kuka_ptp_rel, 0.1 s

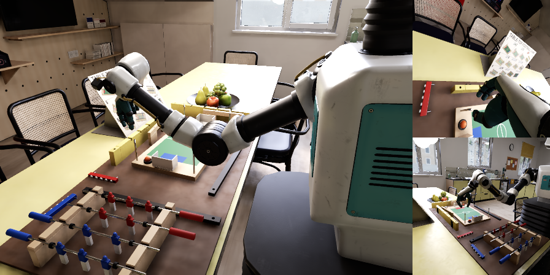R joints 55 1 74 -21 -97 28, 637 -297 923, -8 -1 -100, 80 -60 -6, 29, tips 15 25 124, 24 69 125, 6 69 125, -10 40 66, -21 39 60. Torso joints 266. Base. Camera 135 413 1286, 27 -85 -45, -95 -30 0

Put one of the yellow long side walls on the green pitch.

PTP_REL {A1 0.01, A2 -0.03, A3 0.30, A4 0.14, A5 -0.33, A6 -0.06}
GRIP(29.1)
SET_base({forward 9.5, left -6.4, turn_left 0.00})
